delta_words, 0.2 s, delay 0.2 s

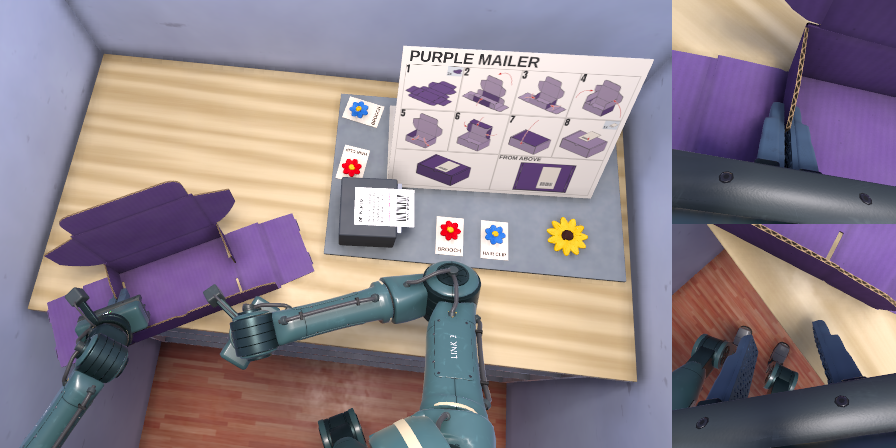R -166 965 110, -22 97 13, 50 -1 87, 52. L -419 1001 179, -24 76 60, 93 1 36, 3. Base. Camera 1026, 0 95 31, 100 1 0

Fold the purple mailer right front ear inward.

R right 18 down 40 away 28 ccw 4 L right 1 down 5 tipaway 0 close 2 B500500500
